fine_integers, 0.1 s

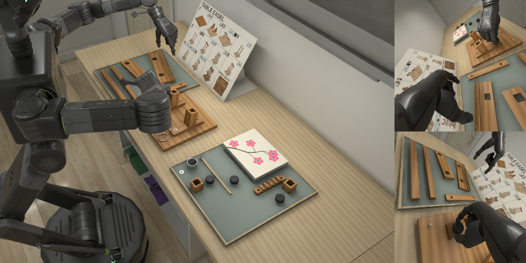R 400 71 928, 1 0 -100, 47 88 0, 13, tips 8 27 124, 23 65 125, 7 45 70, -10 41 62, -22 41 56. L 505 343 1013, 0 0 -100, -50 87 0, 56, tips 15 2 124, 15 -95 125, 6 -44 74, -10 -40 66, -22 -39 60. Base. Camera 237 -1059 1887, 20 68 -70, 96 -28 0
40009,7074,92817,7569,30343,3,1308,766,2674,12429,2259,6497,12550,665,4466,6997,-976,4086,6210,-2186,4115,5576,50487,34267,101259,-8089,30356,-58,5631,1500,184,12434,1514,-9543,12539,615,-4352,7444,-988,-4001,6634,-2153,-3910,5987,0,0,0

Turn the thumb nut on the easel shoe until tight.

39976,7092,92867,7580,30340,-1,0,1868,3626,12125,1677,5643,12247,662,4462,6959,-979,4085,6172,-2166,4116,5584,50469,34266,101272,-8086,30351,-45,5603,1563,192,12432,1546,-9597,12539,615,-4351,7504,-973,-4012,6675,-2046,-3913,5993,16,-6,-5
